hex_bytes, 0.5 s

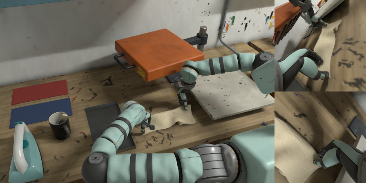R 216 810 917, 17 85 -50, -27 53 80, 1, tips 14 29 105, 18 42 106, 3 43 106. L 28 819 794, 0 100 2, -37 2 -93, 31, tips 13 -17 105, 18 -61 105, 3 -61 106. Camera 832, -1 61 79, 100 1 0

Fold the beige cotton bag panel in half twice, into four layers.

7FF7FB800800800800FFF800800800800800800800800800802801820800800800B697FF7BD7F980082C7F68008367F6
